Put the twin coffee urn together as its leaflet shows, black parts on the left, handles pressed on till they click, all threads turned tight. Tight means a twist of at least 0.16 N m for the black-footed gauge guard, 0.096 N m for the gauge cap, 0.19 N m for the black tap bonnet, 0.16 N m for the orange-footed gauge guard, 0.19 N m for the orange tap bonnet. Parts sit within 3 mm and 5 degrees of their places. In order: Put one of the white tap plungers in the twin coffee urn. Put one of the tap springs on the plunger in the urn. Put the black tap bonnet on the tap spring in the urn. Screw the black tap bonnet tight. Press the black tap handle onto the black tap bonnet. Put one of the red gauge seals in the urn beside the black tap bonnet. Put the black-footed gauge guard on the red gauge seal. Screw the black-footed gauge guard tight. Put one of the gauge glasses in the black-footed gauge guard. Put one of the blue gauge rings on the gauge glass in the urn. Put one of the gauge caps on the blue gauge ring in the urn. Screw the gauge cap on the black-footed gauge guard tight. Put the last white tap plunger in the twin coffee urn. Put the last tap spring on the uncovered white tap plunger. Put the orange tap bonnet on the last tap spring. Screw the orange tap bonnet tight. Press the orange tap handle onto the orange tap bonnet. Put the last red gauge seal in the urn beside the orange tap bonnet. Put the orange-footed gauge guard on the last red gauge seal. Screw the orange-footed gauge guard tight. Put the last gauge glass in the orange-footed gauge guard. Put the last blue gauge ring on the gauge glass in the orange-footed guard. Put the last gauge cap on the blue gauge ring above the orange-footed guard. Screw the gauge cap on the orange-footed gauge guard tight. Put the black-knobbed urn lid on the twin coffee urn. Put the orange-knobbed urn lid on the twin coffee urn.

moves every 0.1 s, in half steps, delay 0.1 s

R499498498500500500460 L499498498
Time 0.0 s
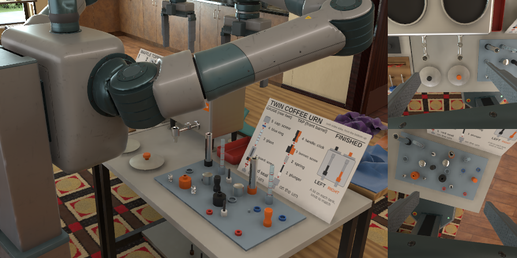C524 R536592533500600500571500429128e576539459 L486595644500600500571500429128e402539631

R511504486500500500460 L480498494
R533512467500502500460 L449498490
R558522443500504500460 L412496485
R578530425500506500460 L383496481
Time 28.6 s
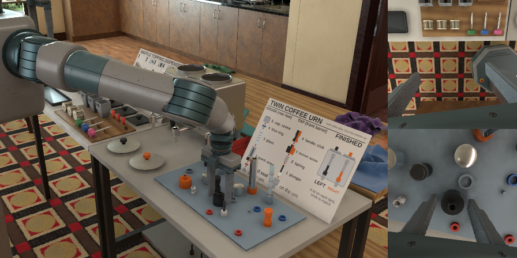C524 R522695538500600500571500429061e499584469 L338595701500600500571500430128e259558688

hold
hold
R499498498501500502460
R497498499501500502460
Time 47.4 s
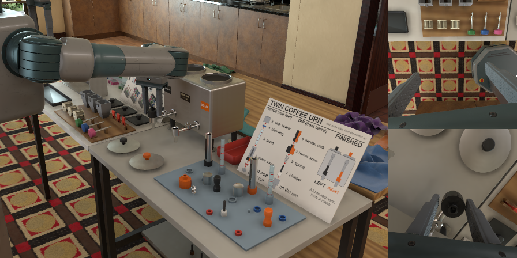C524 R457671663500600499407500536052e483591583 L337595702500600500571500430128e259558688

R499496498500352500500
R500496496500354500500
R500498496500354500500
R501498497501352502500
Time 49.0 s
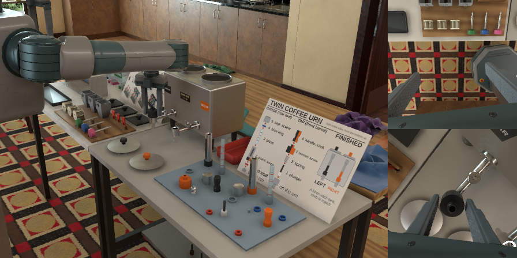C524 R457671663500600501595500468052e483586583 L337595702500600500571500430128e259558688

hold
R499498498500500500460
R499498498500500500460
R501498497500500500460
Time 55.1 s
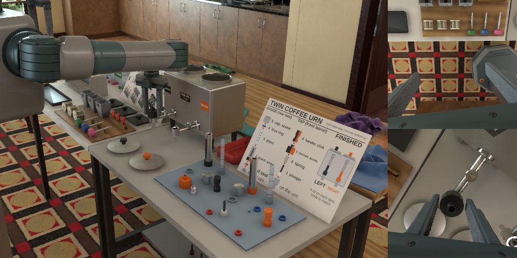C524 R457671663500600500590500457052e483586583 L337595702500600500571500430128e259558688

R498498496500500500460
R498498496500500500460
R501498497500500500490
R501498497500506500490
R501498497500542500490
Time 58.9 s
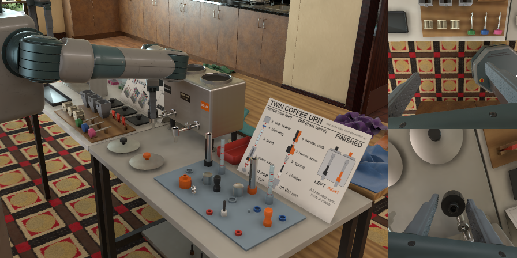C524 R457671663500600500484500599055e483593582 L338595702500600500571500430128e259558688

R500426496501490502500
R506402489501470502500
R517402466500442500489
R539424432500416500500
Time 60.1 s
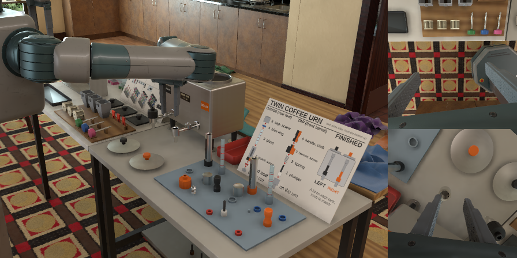C524 R479657627500600500407500536044e504583546 L338595702500600500571500430128e259558688

R581534364500410500500
R580536362500410500500
R578534363500410500500
R581534364500410500500
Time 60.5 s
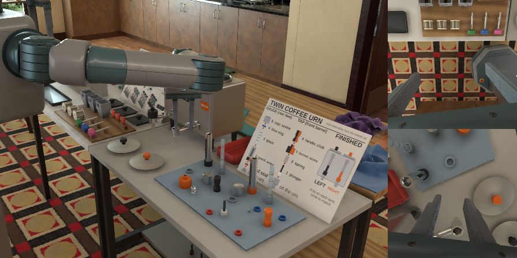C524 R493663605500600500401500485044e509584522 L338595702500600500571500430128e259558688

R579534365500414500500e492492372
R581536364500424500500
R579536365500430500500
R576538369499432498500
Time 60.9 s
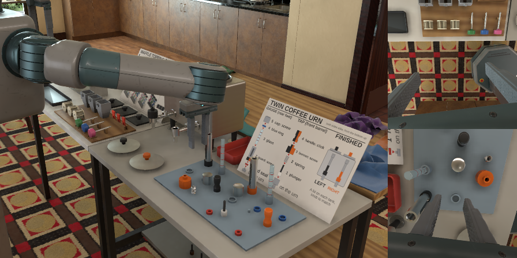C524 R508670580499600501423500436044e507583494 L338595702500600500571500430128e259558688

R569538381499426498500
R556540402499416498500
R540534429500422500500
R523522459500446500500
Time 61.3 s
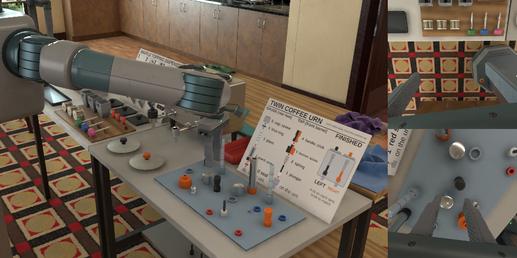C524 R519676563500600501452500412044e504583482 L338595701500600500571500430128e259558688

hold
hold
hold
hold
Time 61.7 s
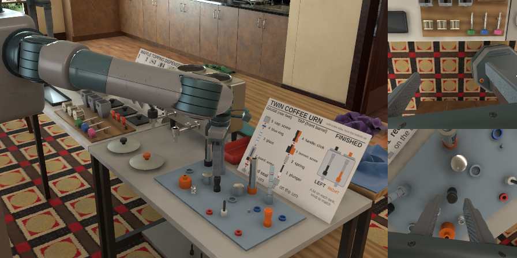C524 R522679558499600500474500403044e503584479 L338595702500600500571500430128e259558688

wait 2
R498498501
hold
R498498501
hold
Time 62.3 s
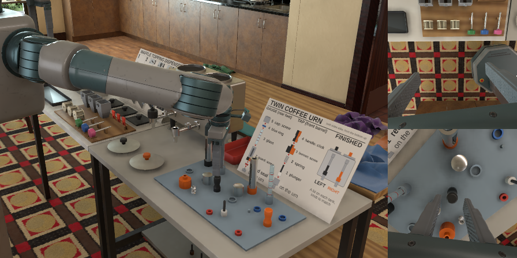C524 R522679558499600500474500403044e503584479 L338595701500600500571500430128e259558688

hold
R497520499
R497542499499500498500
R497560499e505518520
R497566499
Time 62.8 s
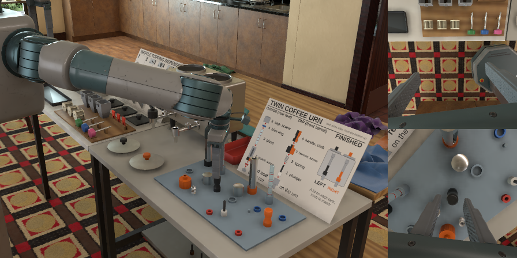C524 R521685558500600500474500403044e503586481 L338595701500600500571500430128e259558688

R497560499
R497552499
R497540499
R499532498
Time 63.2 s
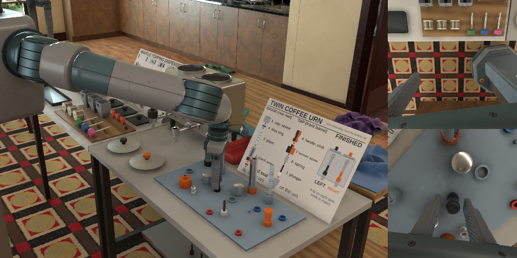C524 R521693558500600500474500403044e504588483 L338595702500600500571500430128e259558688

R499518498
hold
R499502498
hold
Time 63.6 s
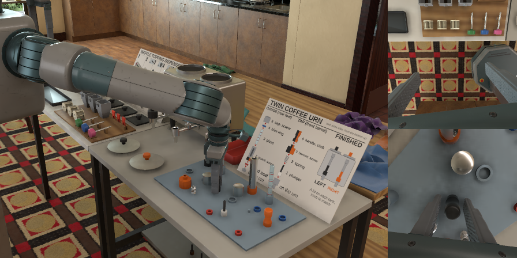C524 R521697558500600500474500403044e504590484 L338595701500600500571500430128e259558688

R499498498500502500460
R499498498500500500460
R499498498500500500473
hold
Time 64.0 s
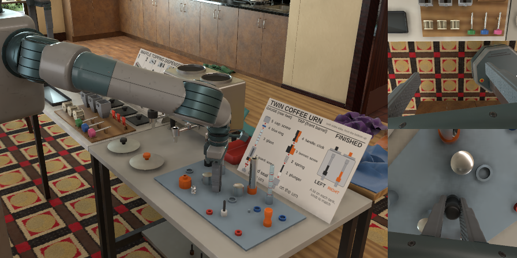C524 R521697558500600500474500403025e504590484 L338595702500600500571500430128e259558688

R498482501
R498452501
R498418501
R496392502500496500500
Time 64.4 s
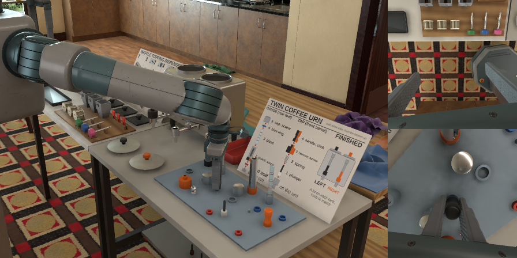C524 R521691558500600500474500403025e504588482 L338595702500600500571500430128e259558688

R487390519500488500500
R468408550498476501500e512468527
R447432581498470501500
R435452604498470501500
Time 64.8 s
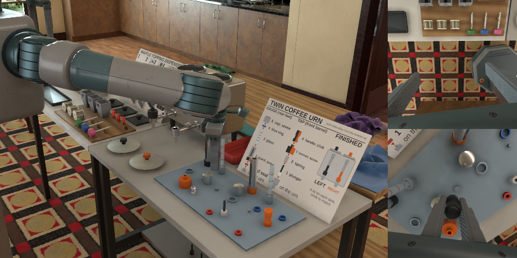C524 R517675565500600500485500401025e505582484 L338595701500600500571500430128e259558688

R429464614500474500500
R426470617500478500500
R426472617500478500500e517496620
R426476617501476502500
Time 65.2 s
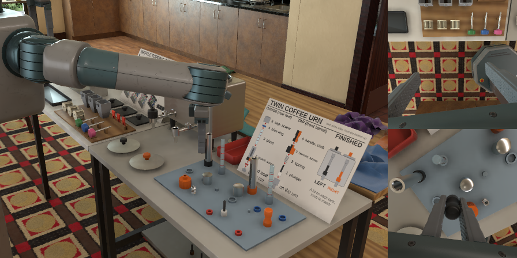C524 R505669584500600499499499400025e508583502 L338595702500600500571500430128e259558688

R427476619503472501500
R427476619503472501500
R427476619502472499500
R426476617500472500500
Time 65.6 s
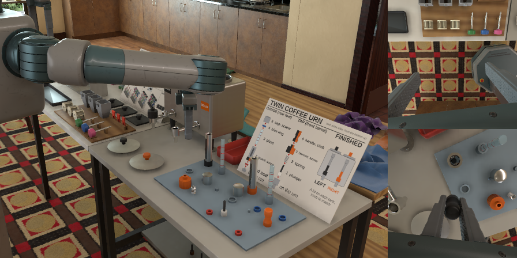C524 R495666602500600500513500401025e509582517 L338595702500600500571500430128e259558688

R426476617500472500500
R426476617502472499500
R427476619502472499500e466492632
R427476619502472499500e459486633
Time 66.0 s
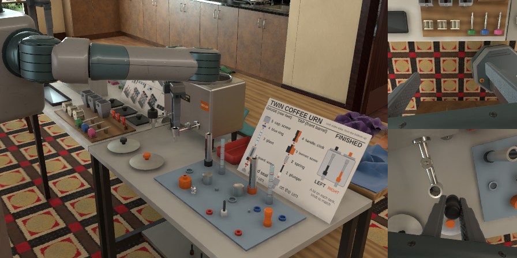C524 R482663622500600500529500404025e506582539 L338595702500600500571500430128e259558688

R426476617502474499500e453486629
R426478617502476499500e445494626
R426476617502478499500
R426480617503478501500
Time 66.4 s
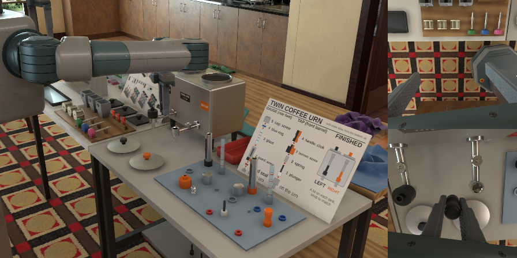C524 R468658645500600499544499410025e496580566 L337595702500600500571500430128e259558688

R431488608503474501500
R441496593502470499500
R456502568502472499500
hold
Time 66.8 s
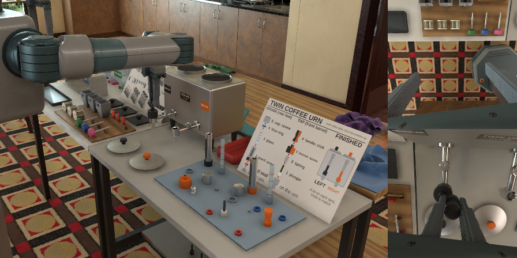C524 R458658662500600499558499418025e486580582 L337595702500600500571500430128e259558688

R491500513
hold
hold
hold
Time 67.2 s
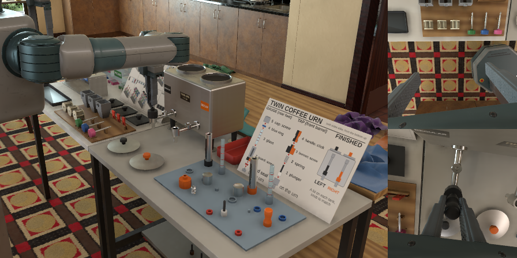C524 R457658664500600500560500420025e484580583 L338595702500600500571500430128e259558688

R501504497
R501512497500498500500
R502518495
R500522496
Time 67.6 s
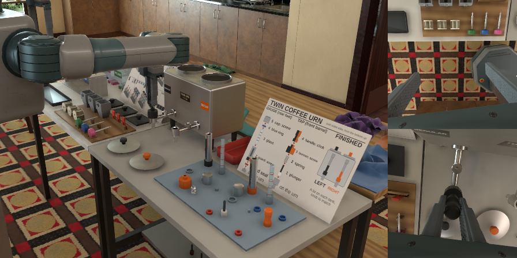C524 R457660664500600500561500421025e484581583 L337595702500600500571500430128e259558688

R500522496
R501524497
R501522497
R501522497
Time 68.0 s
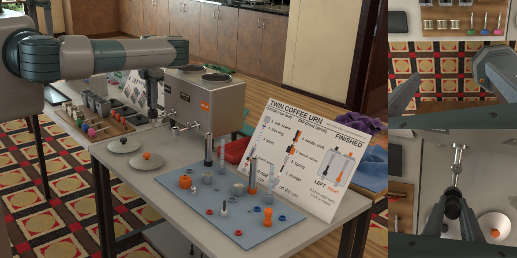C524 R457664664500600500561500421025e484584583 L337595702500600500571500430128e259558688

R499518498
R499520498
R501522497
R501518497
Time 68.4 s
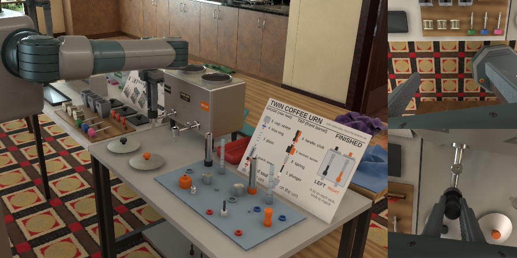C524 R457664663500600500561500421025e484584583 L337595701500600500571500430128e259558688

R502508499
R501498497
R501496497
hold
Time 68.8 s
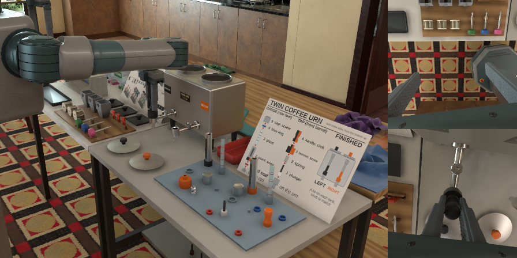C524 R457664663500600500561500421025e484584583 L337596702500600500571500430128e260558688

R499494498
hold
hold
R500494500500500500513
hold
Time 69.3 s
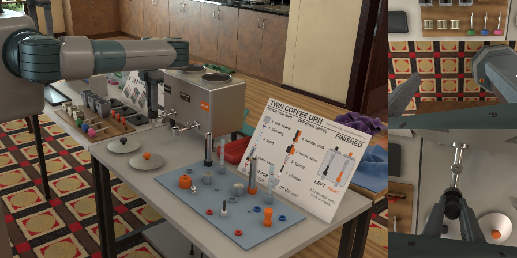C524 R457664663500600500561500421026e484584583 L338595702500600500571500430128e259558688

R501496497
hold
R500494496
R500470496
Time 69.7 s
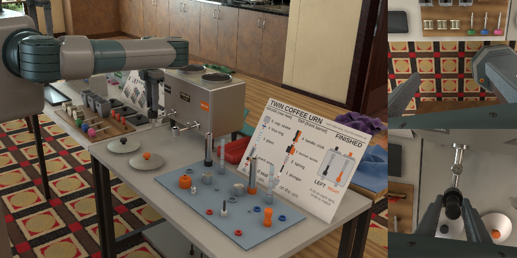C524 R457664664500600500561500421038e484584583 L337595702500600500571500430128e259558688

R500438496
R500402496
R503388488502502499500
R517412455
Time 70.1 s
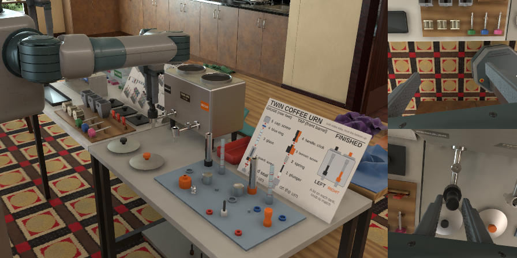C524 R457651663501600500561500421038e485576583 L337595702500600500571500430128e259558688

R533454417501502497500
R545496387501504497500
R550522378
R550536374502504499500
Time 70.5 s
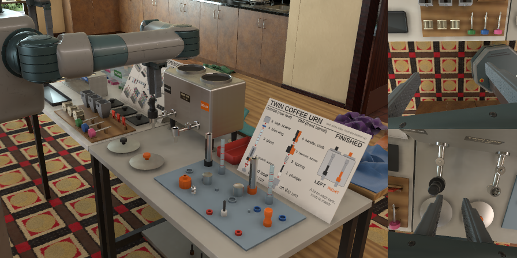C524 R463646651502600502560500420038e492573573 L337595702500600500571500430128e259558688

R548540375501504497500
R548540375
R548540375501502497500e543512382
R548540373501502497500e537514378
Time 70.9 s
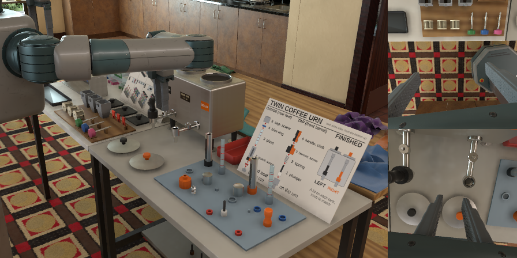C524 R471653630504600503558500419038e502576553 L337595702500600500571500430128e259558688

R550538374501504497500
R548538375501504497500
R548540375501504497500
R548540375
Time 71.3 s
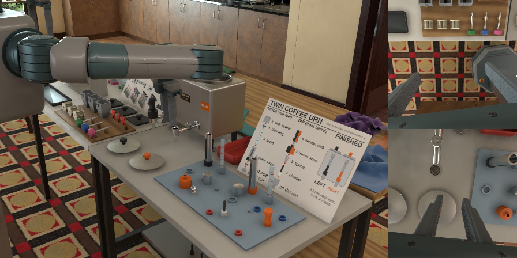C524 R480659610506600504557500418038e508578532 L338595702500600500571500430128e259558688

R548540375501502497500
R548540375501504497500
R548540375503504497500e490508366
R550538374e482504370
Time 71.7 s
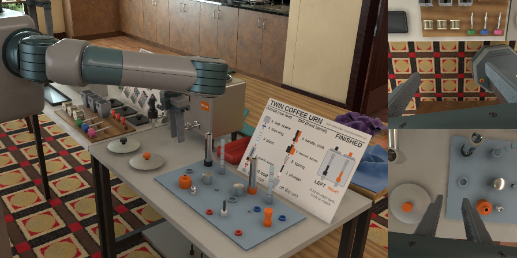C524 R489667587507600505555500416038e509582504 L338595702500600500571500430128e259558688

R548540375501502497500e477500372
R549538376501504497500
R549540376501504497500
R549540376502504495500
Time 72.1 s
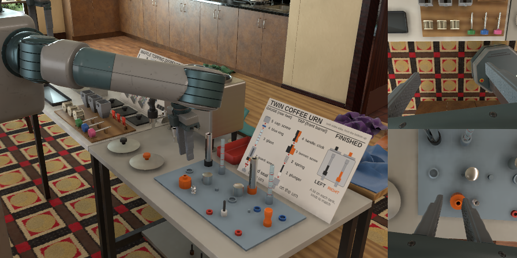C524 R497674566509599506553500416038e504582482 L338595701500600500571500430128e259558688

R548540375
R548538375502504495500
R550538374
R548540375
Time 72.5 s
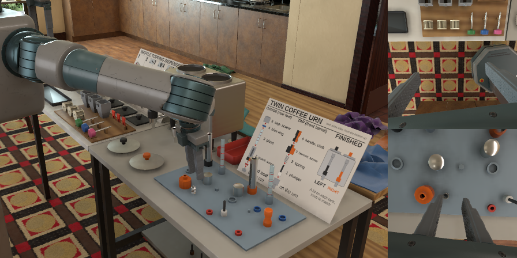C524 R505680548511599507552500415038e498581467 L338595701500600500571500430128e259558688

R548542379501502497500
R540544396503504497500
R533544417
R520532447501502497500
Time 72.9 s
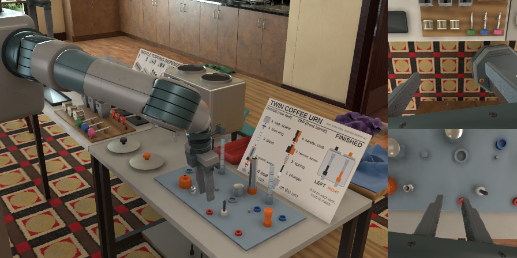C524 R513688528512599508550501414038e488579451 L338595701500600500571500430128e259558688

hold
hold
hold
hold
R497516497499502498500
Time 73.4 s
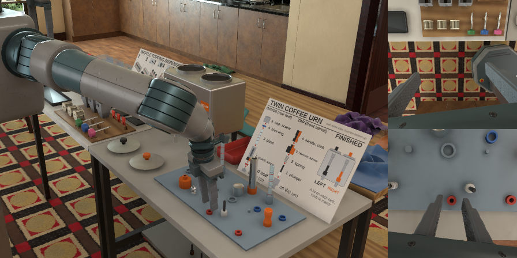C524 R514691525513599508550500414038e488579449 L338595702500600500571500430128e259558688

R497530497
R497538497
R497534499
R497522499
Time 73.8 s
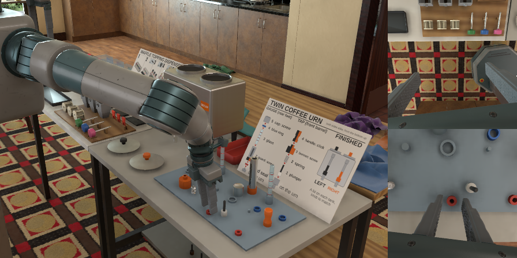C524 R514695524514599507550500413038e489581451 L338595701500600500571500430128e259558688

hold
hold
hold
R499498498502500499462
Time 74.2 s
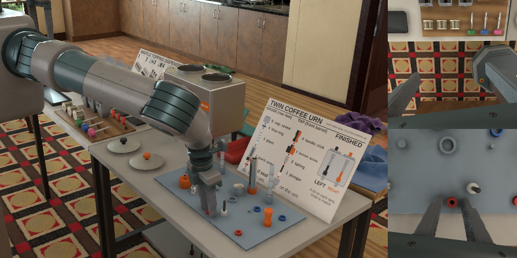C524 R514698524514599507549500413038e489581452 L338595701500600500571500430128e259558688

hold
hold
hold
R497494499
R497468499
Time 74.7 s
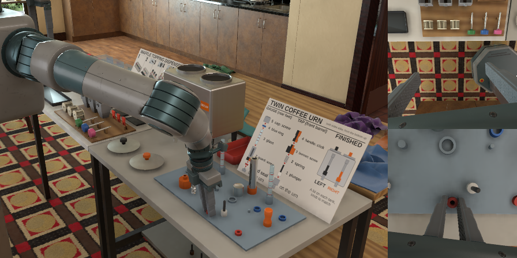C524 R514698524514599508549500413020e489581451 L338595701500600500571500430128e259558688

R497434503
R493402519500498500500
R488386536
R478394567498496501500
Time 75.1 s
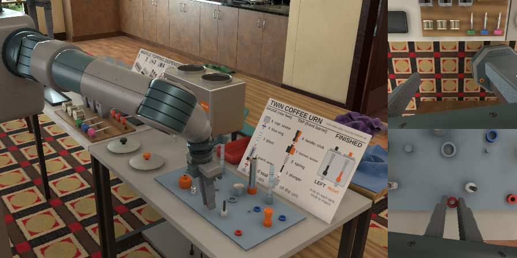C524 R514687526514599508550500413020e487578448 L338595701500600500571500430128e259558688

R471414595498496501500
R465438617e557508582
R461458627500496500500e565508604
R459472633e567508619
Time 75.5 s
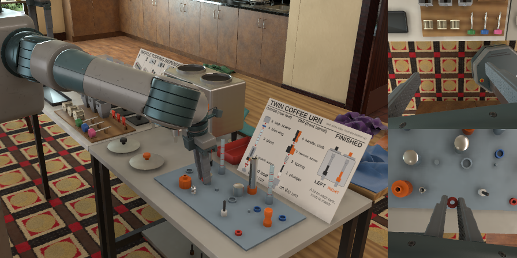C524 R510674539514599508551500414020e491578454 L338595701500600500571500430128e259558688

R458480635500496500500
R457484636500496500500
R457486638
R457488636502496499500
